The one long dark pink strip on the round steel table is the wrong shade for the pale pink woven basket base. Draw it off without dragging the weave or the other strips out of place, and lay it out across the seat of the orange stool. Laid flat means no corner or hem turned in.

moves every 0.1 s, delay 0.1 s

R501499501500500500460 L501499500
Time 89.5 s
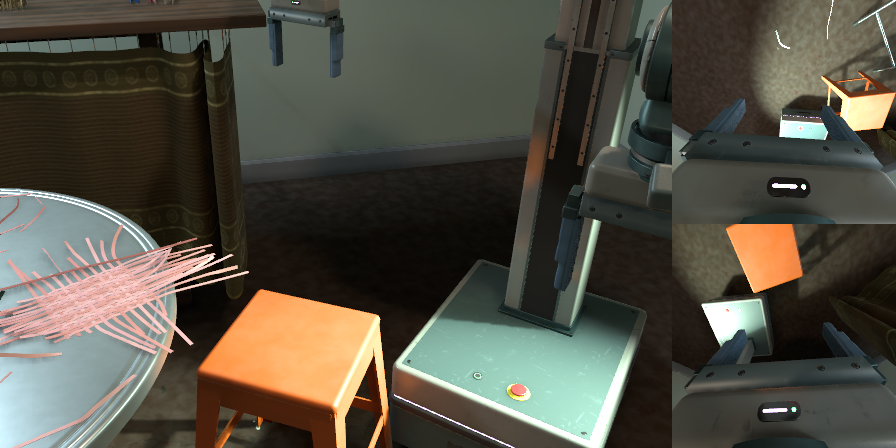C530 R487587533500600500416500554110e475545621 L564587366500600500416500554110e609565437

R496502499500497504460
R487508496500492509460
R479513492500488513460
R475516490500485516460
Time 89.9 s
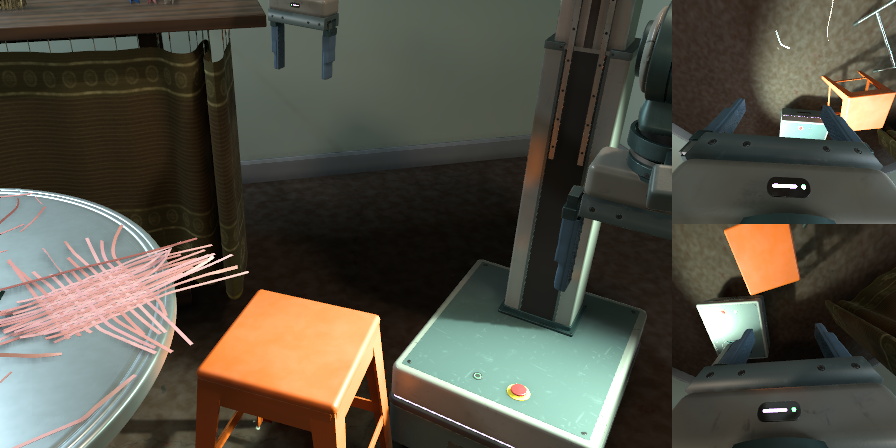C530 R484588532495600500413496550076e477549621 L564587366500600500416500554110e609565437

R474517488501484517467
R476518486501484518500
R477520483501484518500
R479521480501484519500
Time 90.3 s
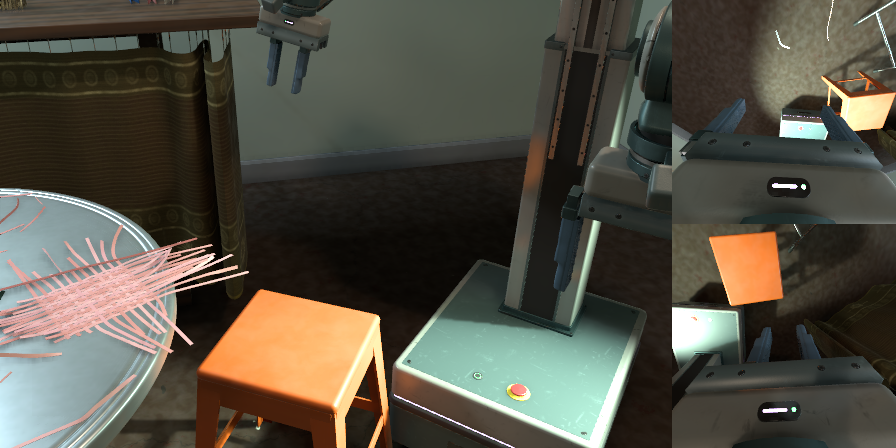C530 R476594528478597498408480534036e488566616 L564587366500600500416500554110e609565437

R481523475501483519500
R483525471501483519500
R485526467500483519500
R487527464500483519500
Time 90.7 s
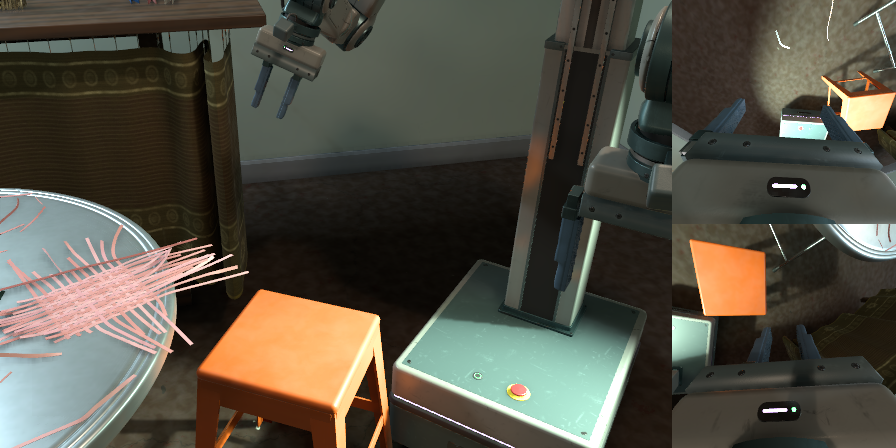C530 R470602520460591493409462518036e506583607 L564587366500600500416500554110e609565437

R488528462500483518500
R488528461500483518500
R488528460500483519500
R488529460500483519500
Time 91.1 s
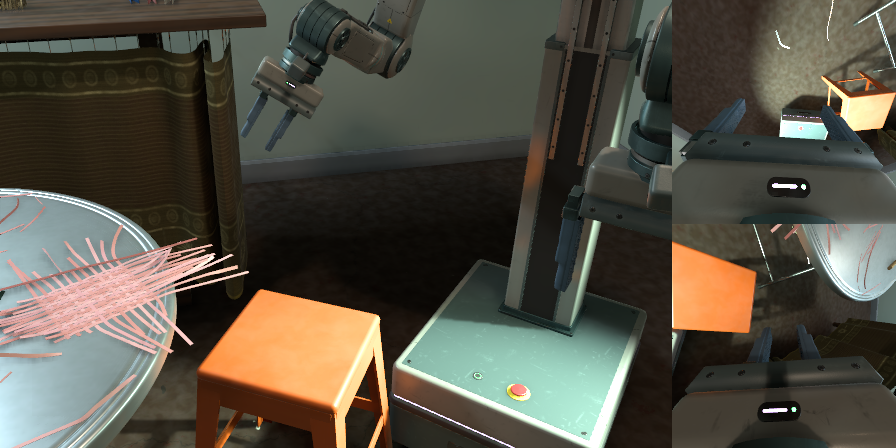C530 R465611508446582484416445502036e525595597 L564587366500600500416500554110e609565437

R489529459500483519500
R490528459500483518500
R490528459500483518500
R490528459500483518500
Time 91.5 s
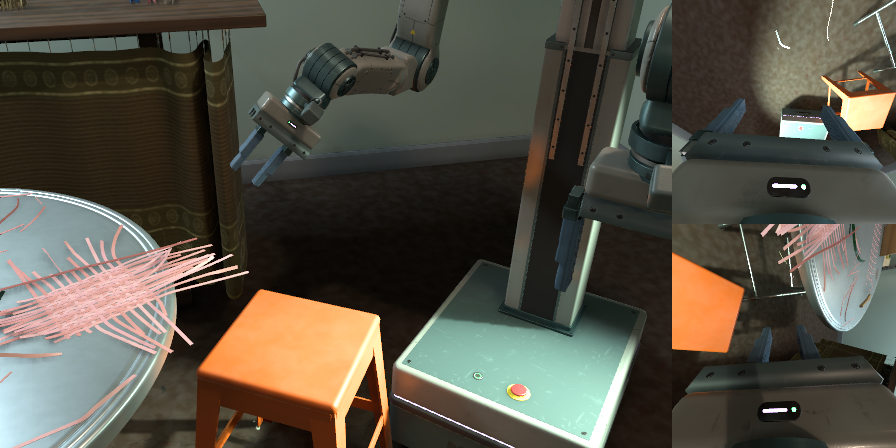C530 R461621495434571474430430487036e539600588 L564587366500600500416500554110e609565437

R490528460500483518500
R490528460500483518500
R493522467499486515500
R497514479
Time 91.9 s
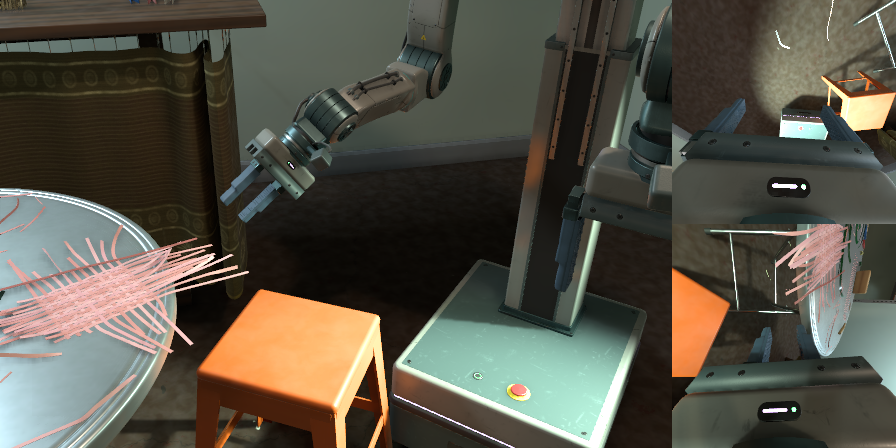C530 R458630482428558462448418476036e544602582 L564587366500600500416500554110e609565437

R499506490
hold
hold
hold
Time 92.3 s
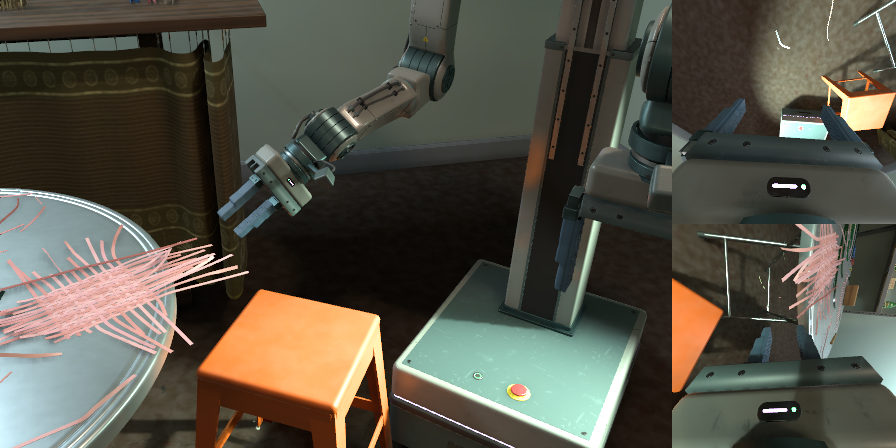C530 R457633478427553457454415474036e545602579 L564587366500600500416500554110e609565437

hold
hold
hold
R500497501
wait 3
R499498500
R489499494
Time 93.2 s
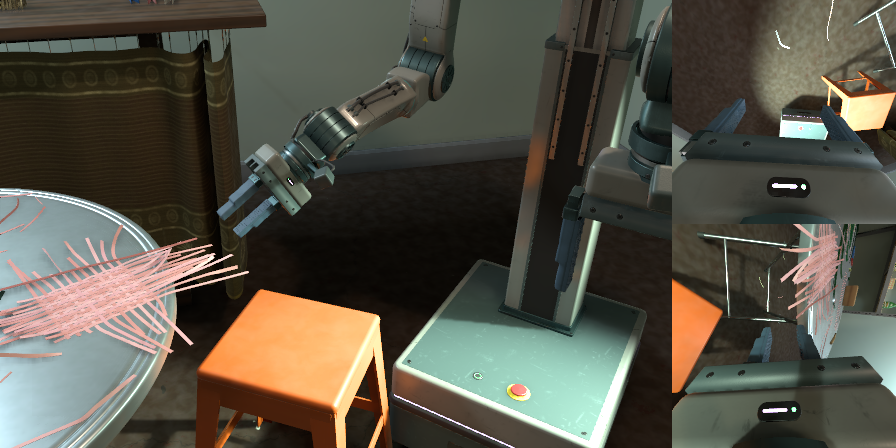C530 R457633478427553457454415474036e545602579 L564587366500600500416500554110e609565437

R479499488
R471499484
R470499483501499500500
R473499485
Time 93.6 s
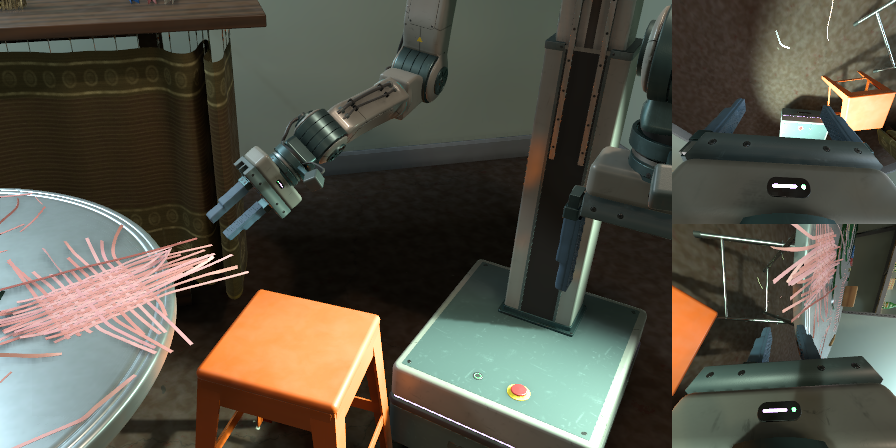C530 R452633475427553457454415474036e540602576 L564587366500600500416500554110e609565437

R477499487
R483499491
R489498494
R494498496
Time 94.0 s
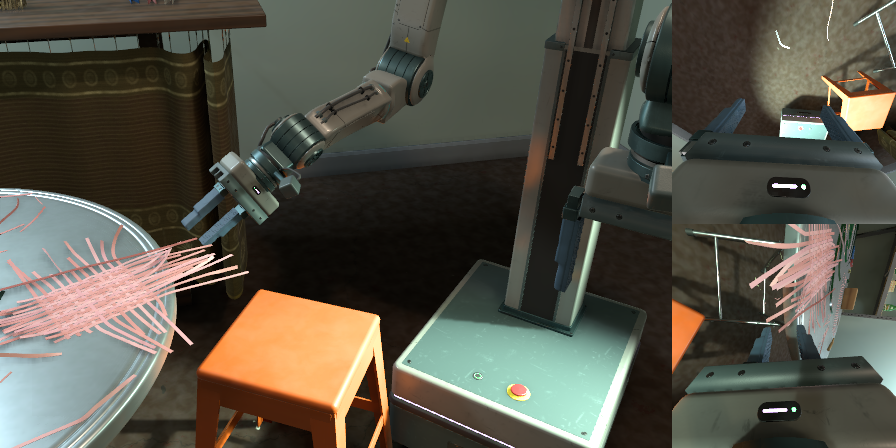C530 R444633471427553457454415473036e533601571 L564587366500600500416500554110e609565437

hold
hold
R500499501500500500464
hold
hold
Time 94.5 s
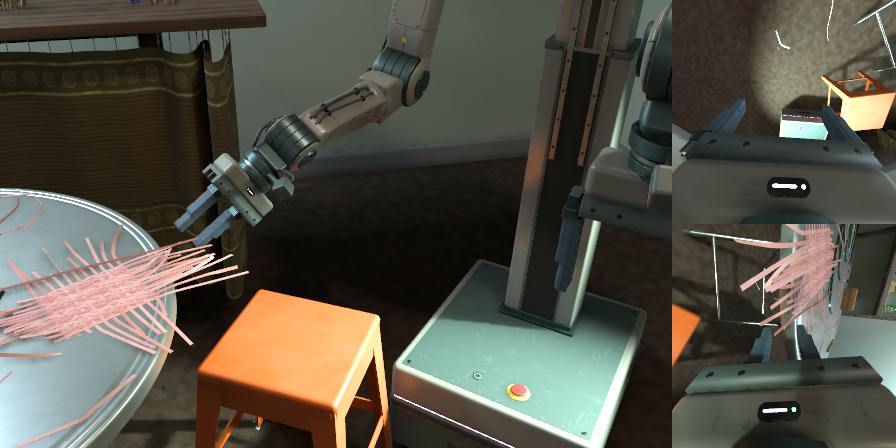C530 R442633470427553457454415473036e532601569 L564587366500600500416500554110e609565437

hold
hold
hold
hold
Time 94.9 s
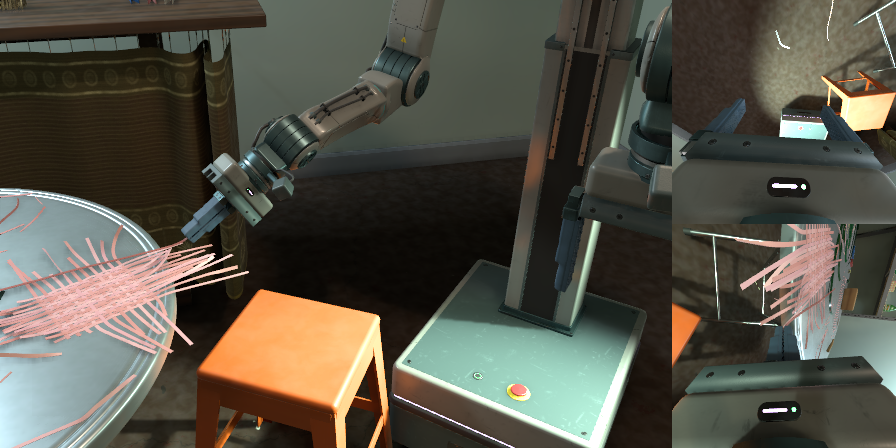C530 R442633470427553457454415473001e532601570 L564587366500600500416500554110e609565437

hold
hold
hold
R502498500
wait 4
R504488503
R507478504499500501500
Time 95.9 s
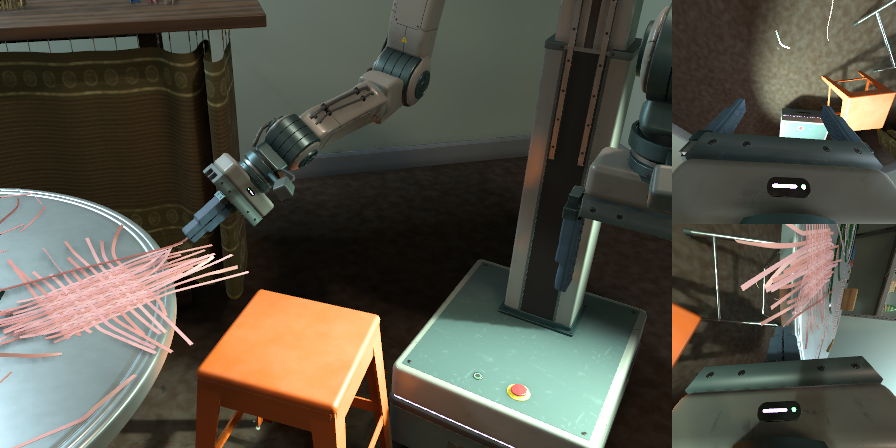C530 R442633470427553457454415472001e532601570 L564587366500600500416500554110e609565437

R511469507
R514465510
R520464515
R525464520500499500500
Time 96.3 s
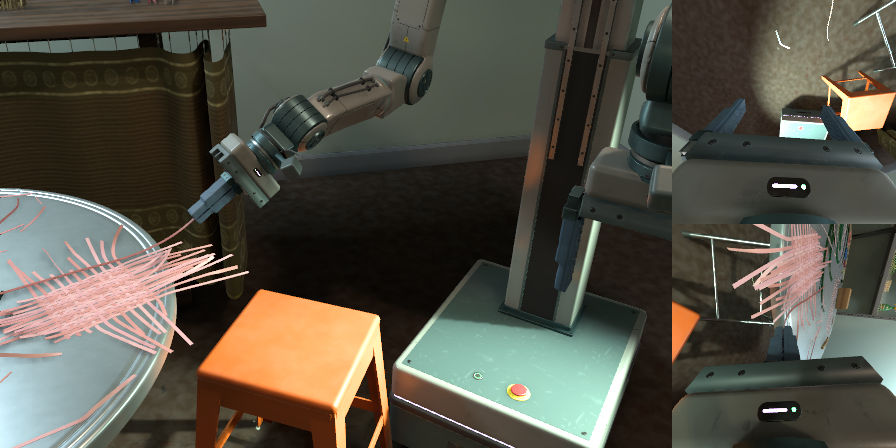C530 R446624472427553457455415473001e533601572 L564587366500600500416500554110e609565437

R532465525500498500500
R536466528 L501498501
R540468532500498500500
R542471534500497500500
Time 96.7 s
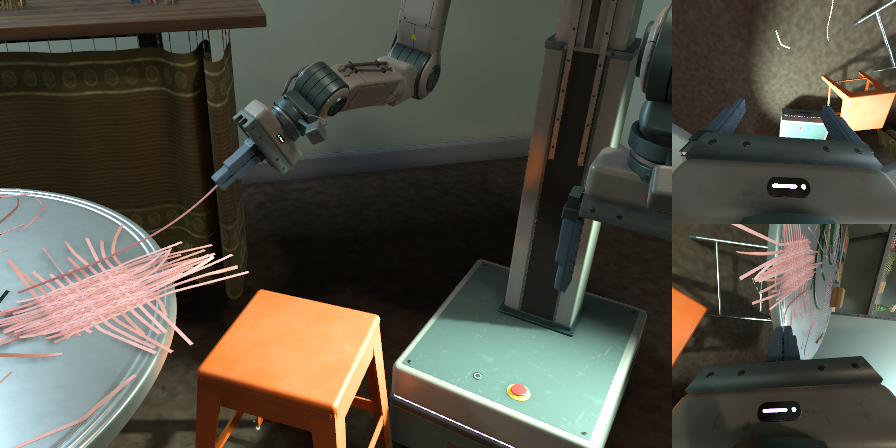C530 R455613480428553456455415472001e538601580 L564587366500600500416500554110e609565437

R543475536500497500500
R545479538500497500500
R546484540499497500500
R548488542500496501500
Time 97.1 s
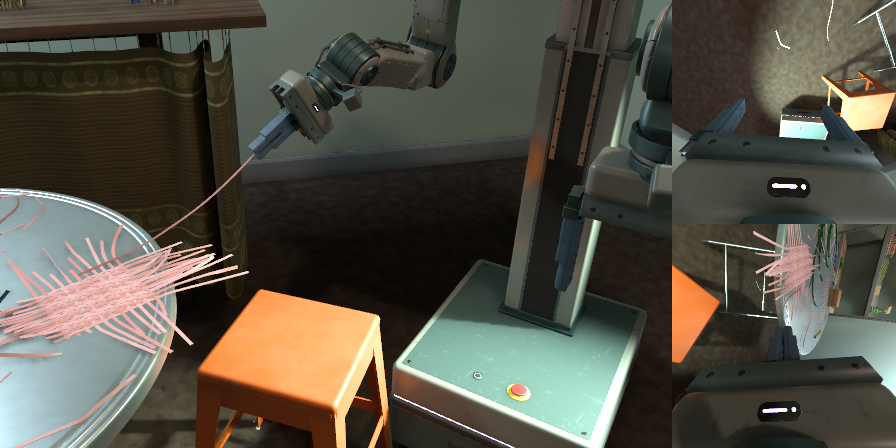C530 R469606491429553453456415471001e548600592 L564587366500600500416500554110e609565437

R549491543500496501500
R550492544500496500500
R550493544500497500500
R549493544500496500500
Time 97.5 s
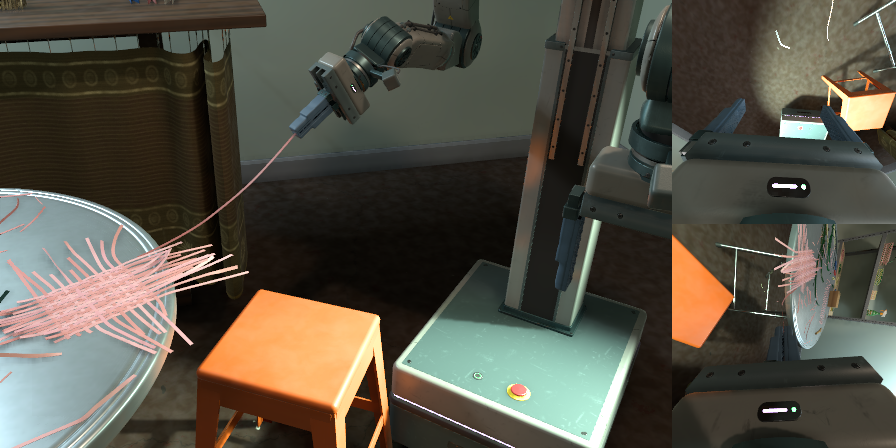C530 R485603504431553450457415469001e563594607 L564587366500600500416500554110e609565437

R544496539
R537501531499497500500
R524509517499499501500
R511517504499501501500
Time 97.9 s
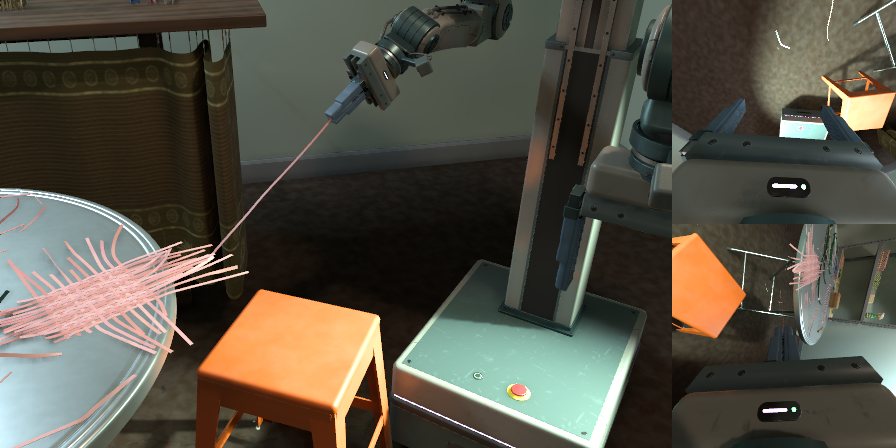C530 R498603516433553448458415468001e581583621 L564587366500600500416500554110e609565437

R496527488499504502500
R484535475499505502500
R475541465499507502500
R470543460499507502500
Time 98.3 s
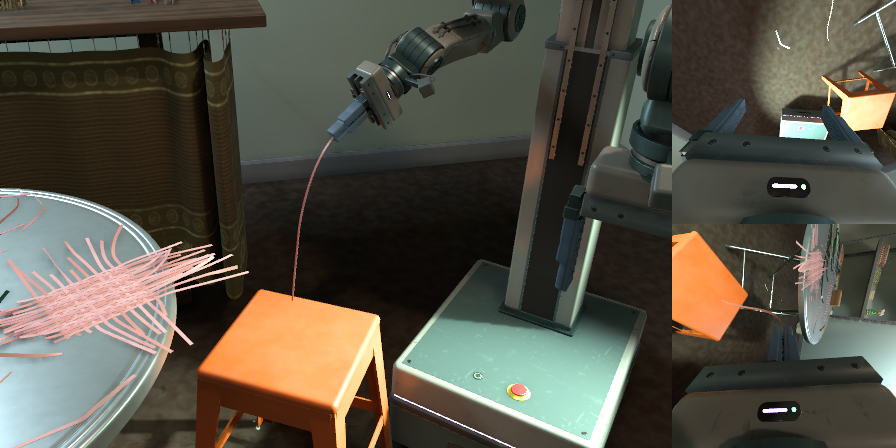C530 R497611512430551450459414470001e587583616 L564587366500600500416500554110e609565437

R467544457498507502500
R469542459498507502500
R477530470
hold
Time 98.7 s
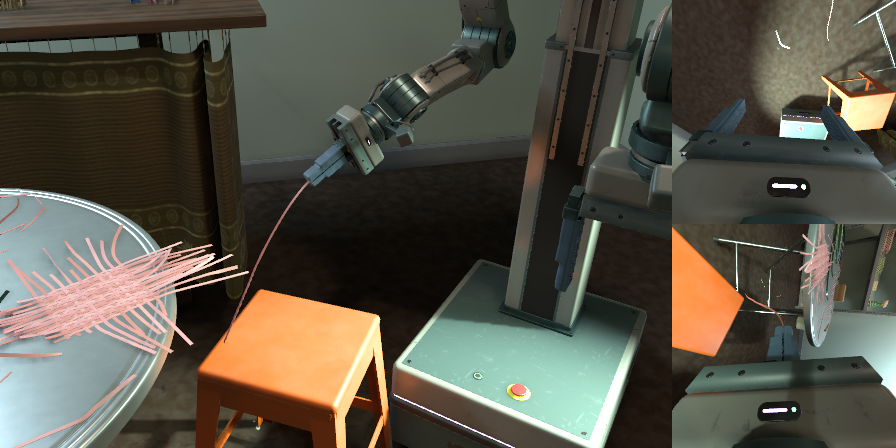C530 R488624500425548454459412474001e580593601 L564587366500600500416500554110e609565437

hold
hold
R500499500
hold
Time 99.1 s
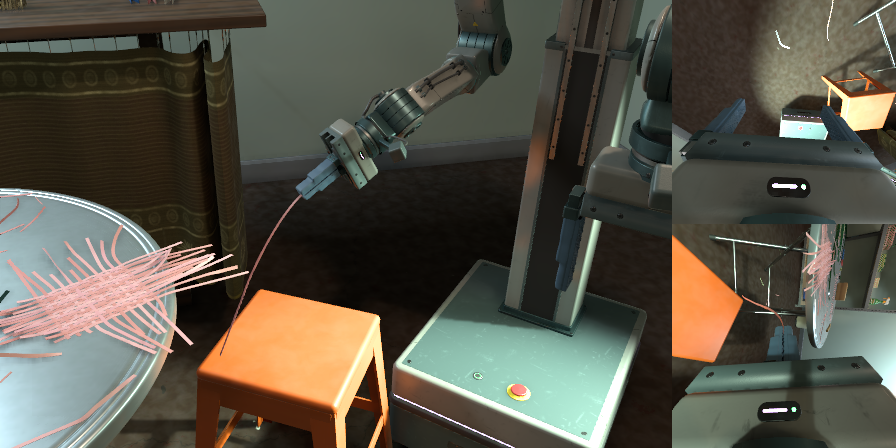C530 R485628496424548456459412476001e577595596 L564587366500600500416500554110e609565437

hold
hold
hold
hold
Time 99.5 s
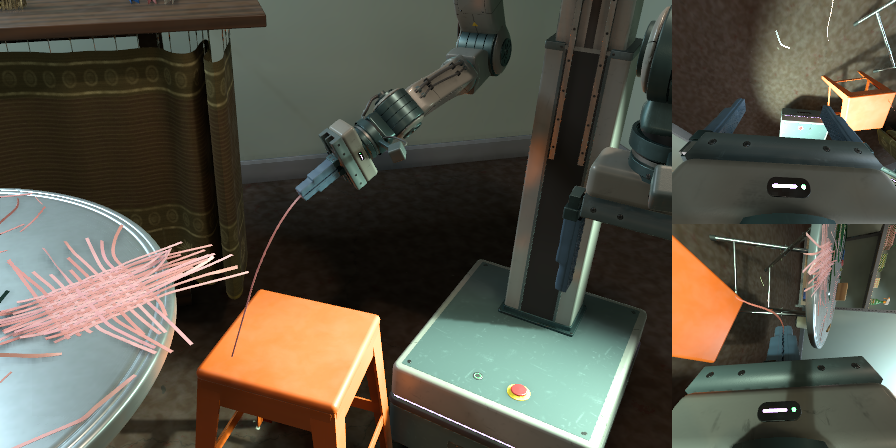C530 R485628496424548456459412476001e577595596 L564587366500600500416500554110e609565437

hold
hold
hold
hold
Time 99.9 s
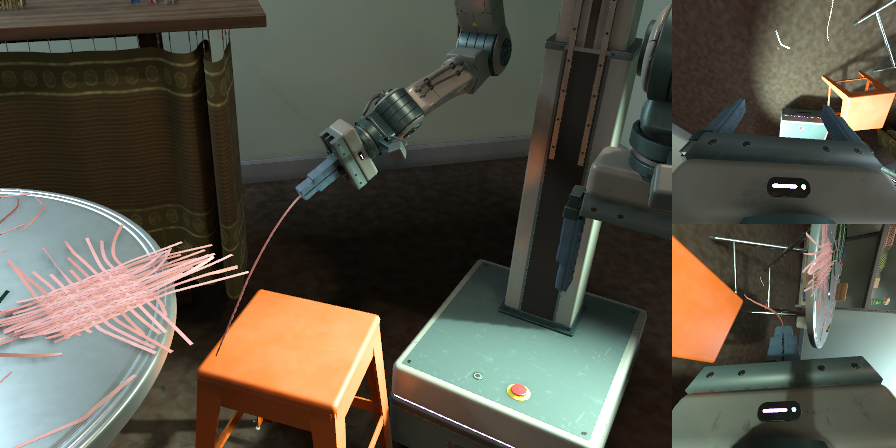C530 R485628496424548456459412476001e577595596 L564587366500600500416500554110e609565437

hold
hold
hold
hold
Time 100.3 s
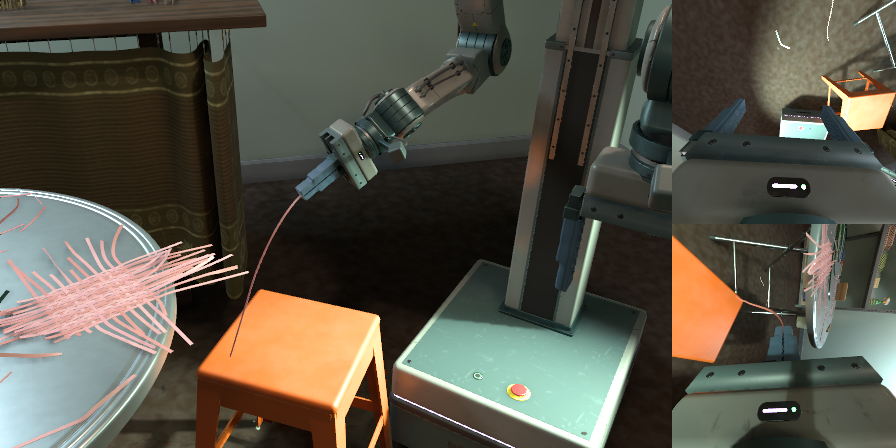C530 R485628496424548456459412476001e577595596 L564587366500600500416500554110e609565437

R501517501
R503535501500500499500
R512546506
R521546512
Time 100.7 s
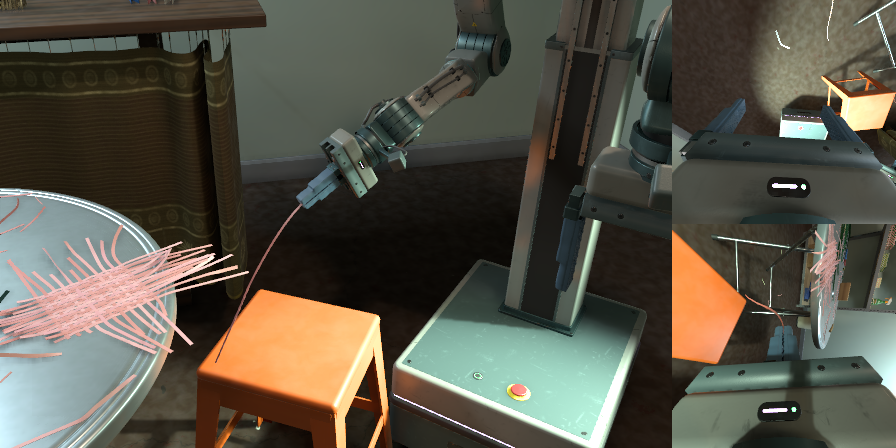C530 R485634496424548456458412476001e576595596 L564587366500600500416500554110e609565437

R531544518
R536542521
R537543521
R535545520
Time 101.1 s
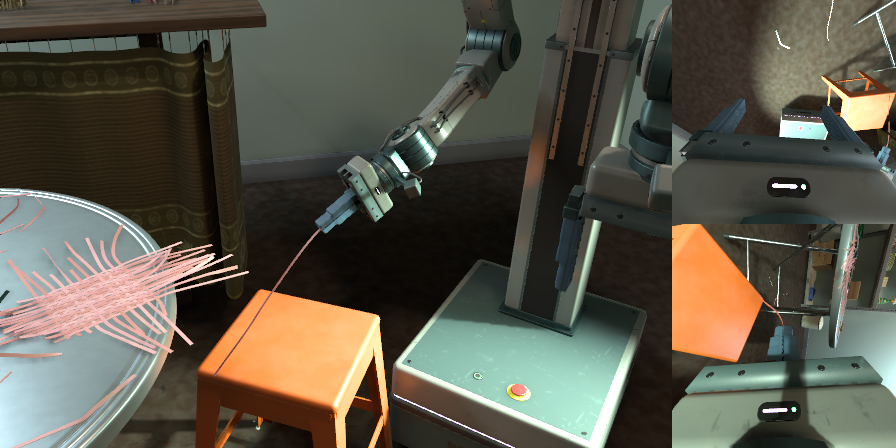C530 R494649501424548456458412476001e582593597 L564587366500600500416500554110e609565437

R533548519
R530550517
R527552516
R524553514
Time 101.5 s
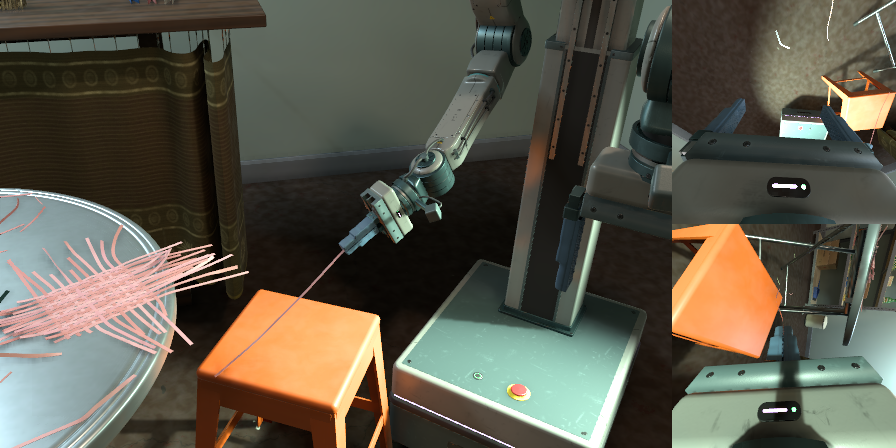C530 R504664507424548456458412476001e587591598 L564587366500600500416500554110e609565437

R520553512
R516551510
R512548507
R509543505
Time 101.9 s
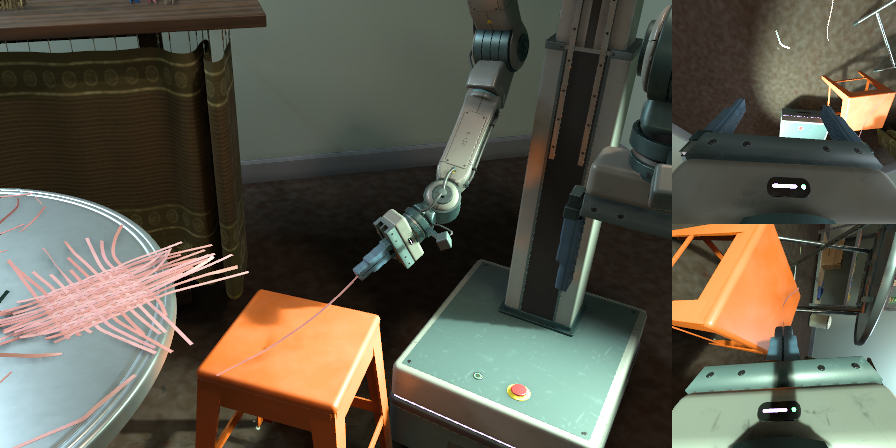C530 R510681511424548456458412476001e585593594 L564587366500600500416500554110e609565437

R506537503
R504531503
R504527503
R503523502
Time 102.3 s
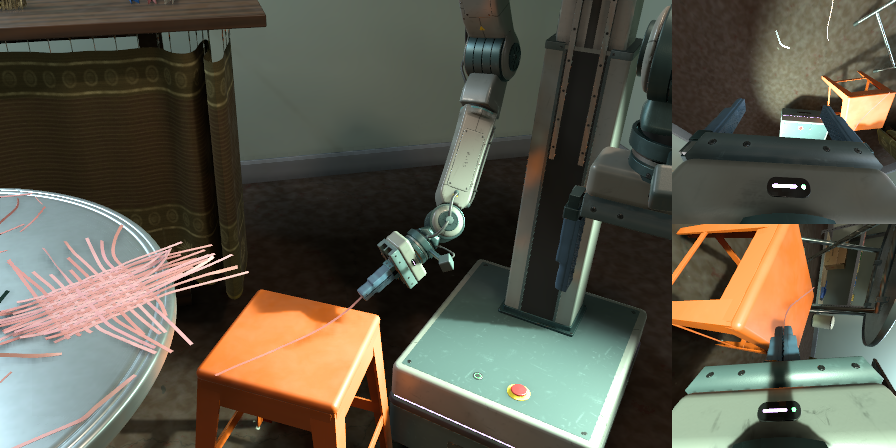C530 R512693511424548456458412476001e580596588 L564587366500600500416500554110e609565437

R502516502
hold
R501503501
R501500500500501500500
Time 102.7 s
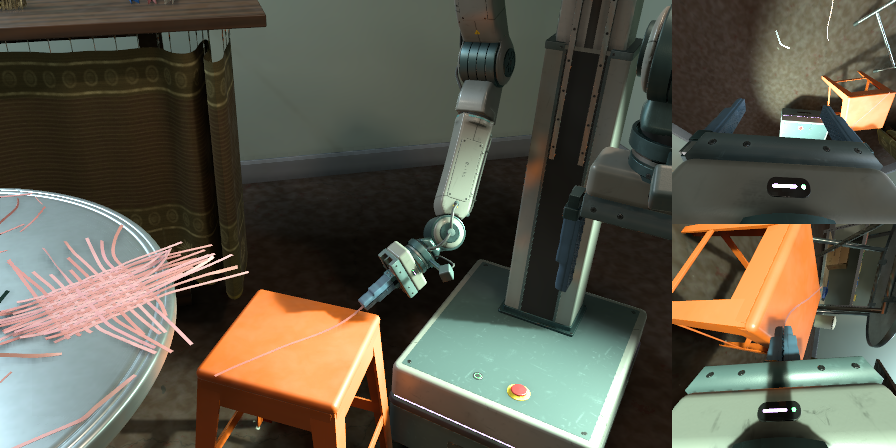C530 R513698512425548456458412476001e576598585 L564587366500600500416500554110e609565437

hold
R500499500
R500499500500500500512
hold
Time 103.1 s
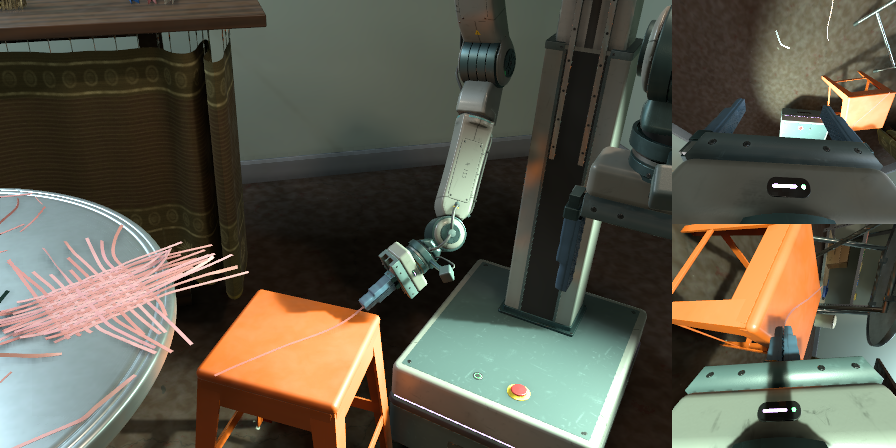C530 R513698512424548456458412476001e576598584 L564587366500600500416500554110e609565437

hold
R500499501
R502499502
R511496509
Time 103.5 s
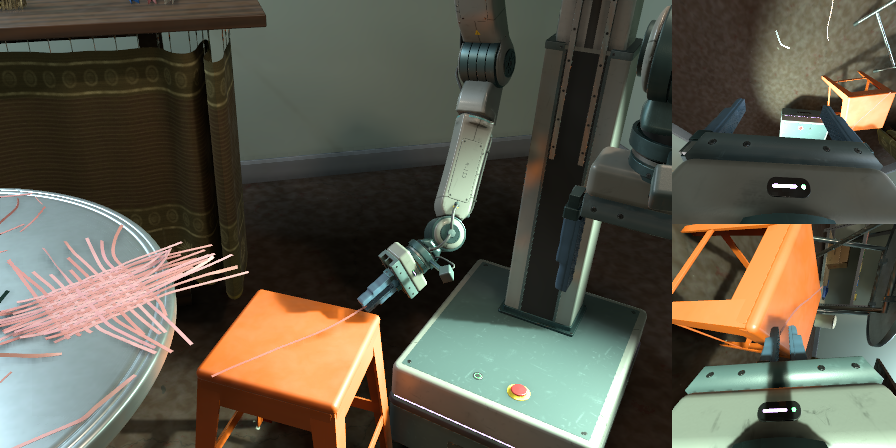C530 R513698512424548456458412476013e576598584 L564587366500600500416500554110e609565437

R519491516
R515477520
R504462521
R492449519
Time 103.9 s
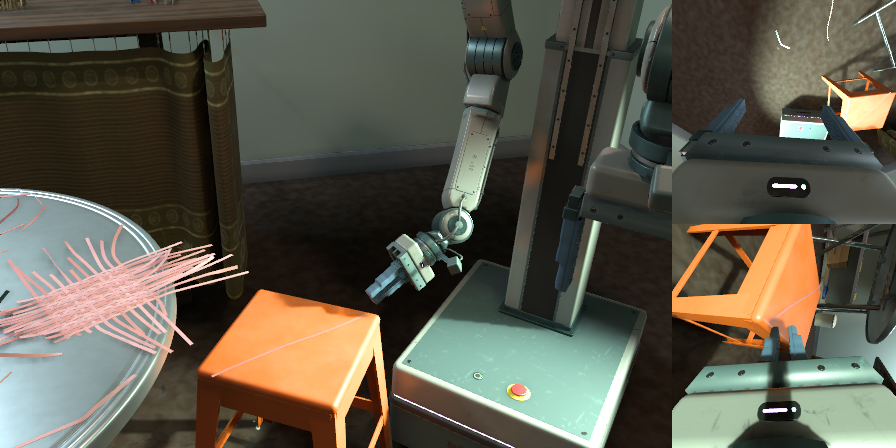C530 R517695516424549456458413476013e581596588 L564587366500600500416500554110e609565437

R485443518500500500540
R480441517500500500540
R479444515500500500540
R484459511499500500540
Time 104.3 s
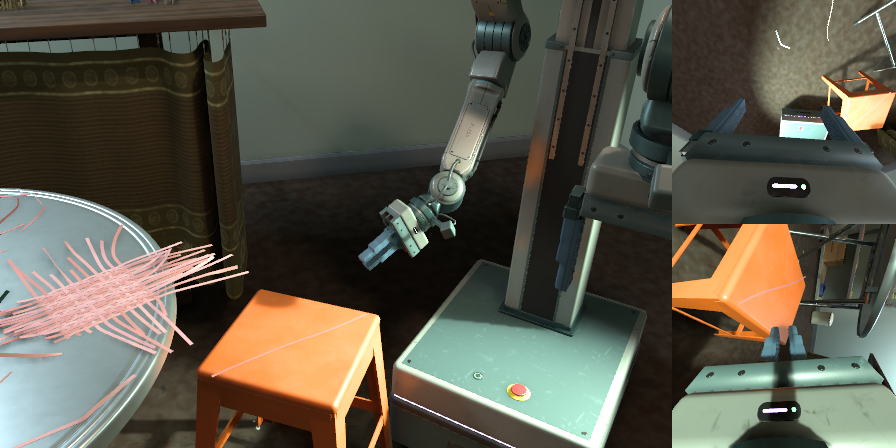C530 R512678522424549457457413475023e587590602 L564587366500600500416500554110e609565437

R491476506499499501526
hold
hold
R500498500500500500500
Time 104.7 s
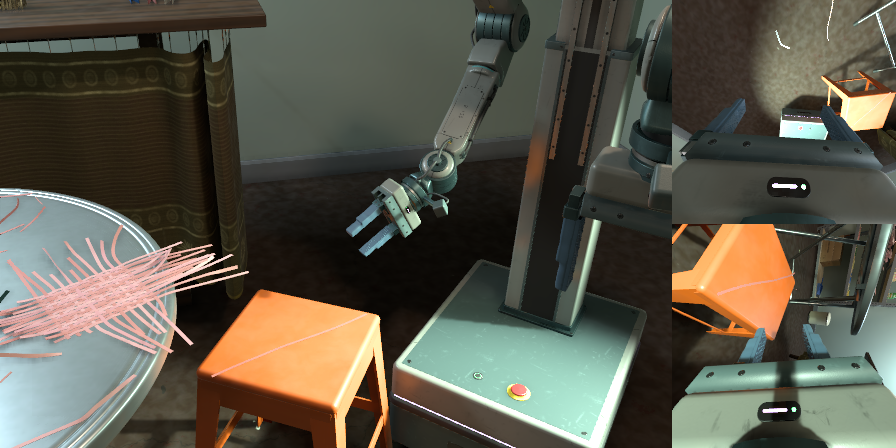C530 R509670524425549456458413476053e588587609 L564587366500600500416500554110e609565437

hold
hold
hold
hold
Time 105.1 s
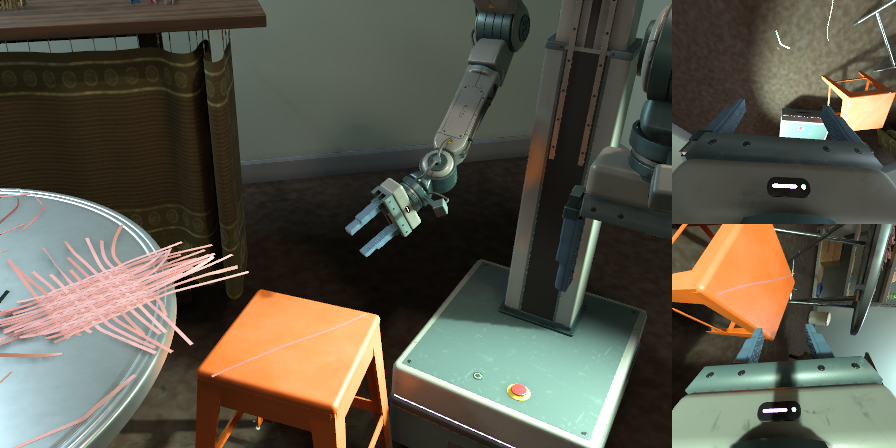C530 R509670524425549456458413476060e588587609 L564587366500600500416500554110e609565437

hold
hold
hold
R500500501
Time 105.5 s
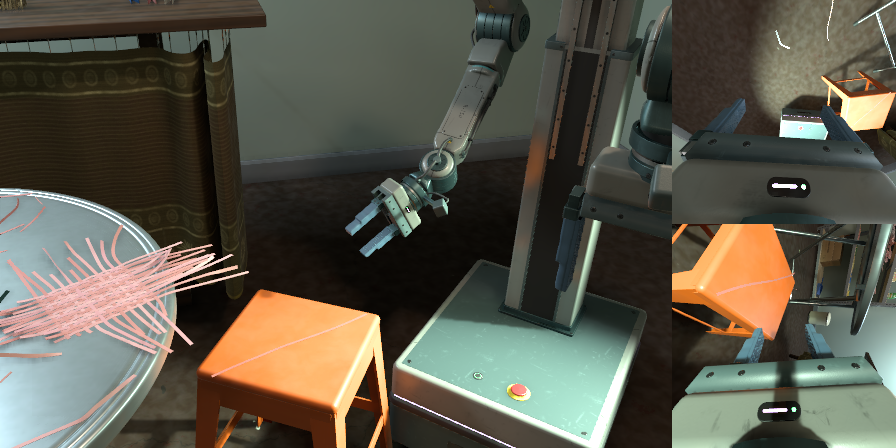C530 R509670524425549456458413476060e588587609 L564587366500600500416500554110e609565437

hold
hold
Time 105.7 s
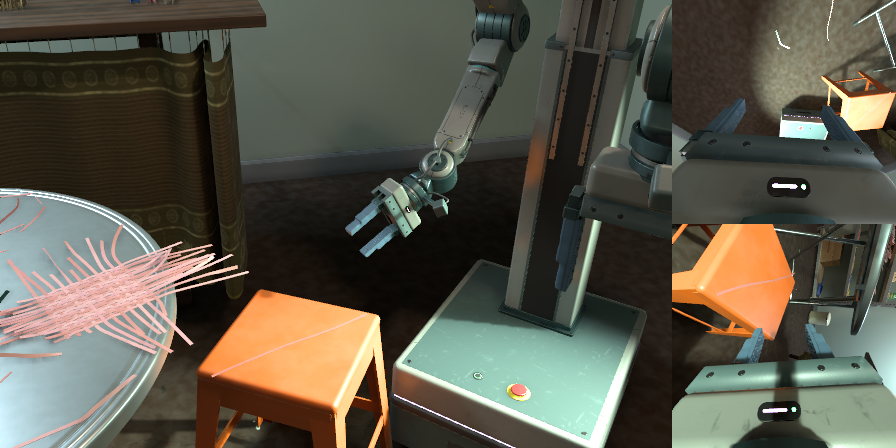C530 R509670524425549456458413476060e588587609 L564587366500600500416500554110e609565437

hold
hold
hold
hold
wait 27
done
